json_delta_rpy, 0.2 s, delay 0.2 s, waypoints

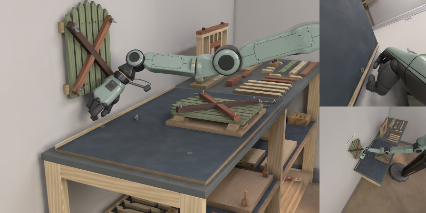R 894 297 47, 53 -2 -85, 4 100 0, 13, tips 23 34 129, 23 79 131, 8 52 89, -13 48 79. Base. Camera -33 1626 580, 43 -86 -29, -90 -44 -2

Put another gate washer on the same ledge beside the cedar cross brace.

{"arm": {"position": {"x": -3.3, "y": 0.3, "z": -8.1}, "grip": 0.12, "thumb": {"thumb_x": 0.1, "thumb_y": -0.8, "thumb_z": 0.7}, "index": {"index_x": 0.0, "index_y": 0.1, "index_z": 0.0}, "middle": {"middle_x": 0.0, "middle_y": -0.1, "middle_z": -0.2}, "ring": {"ring_x": 0.0, "ring_y": 0.0, "ring_z": 0.1}}, "base": {"forward": -0.1, "left": 0.0, "turn_left": 0.0}}
